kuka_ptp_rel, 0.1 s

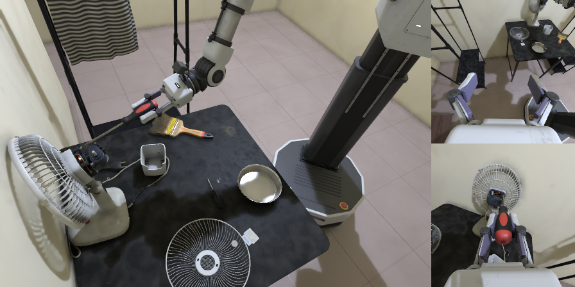R joints 110 50 78 -14 51 154, 645 -727 1051, 81 -55 -21, -48 -83 28, 25. L joints 151 46 120 60 -23 40, 546 273 1194, 51 -69 -51, -81 -58 -2, 96. Torso joints 797. Camera 1068 -445 1533, -63 -12 -77, -30 95 10

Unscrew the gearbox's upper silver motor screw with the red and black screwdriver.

R: PTP_REL {A1 -0.13, A2 -0.13, A3 -0.19, A4 0.07, A5 -0.08, A6 0.12}
R: GRIP(0.7)
